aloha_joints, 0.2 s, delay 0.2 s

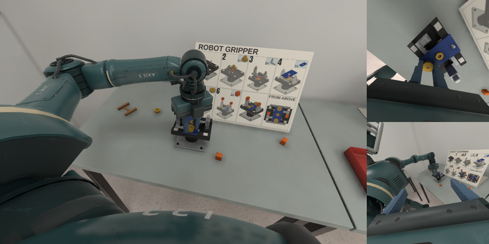R joints 1 54 48 119 -37 92 -32, 280 -302 363, 17 97 -19, 98 -18 -5, 110. L joints 75 53 -75 114 -97 96 115, 416 220 103, 0 0 -100, 83 -56 0, 24. Torso joints 355. Base. Head 33 45. Camera 98 44 485, 60 38 -70, 54 -84 0
[1.306, 0.927, -1.309, 1.986, -1.697, 1.679, 2.008, 0.22, 0.011, 0.949, 0.836, 2.076, -0.650, 1.612, -0.552, 1.00, 0.355, 0.000, 0.000, 0.000, 0.571, 0.781]

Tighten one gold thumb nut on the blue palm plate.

[1.346, 0.932, -1.353, 1.987, -1.680, 1.658, 1.093, 0.00, 0.012, 0.951, 0.836, 2.076, -0.648, 1.612, -0.551, 1.00, 0.354, 0.000, 0.000, 0.000, 0.570, 0.781]
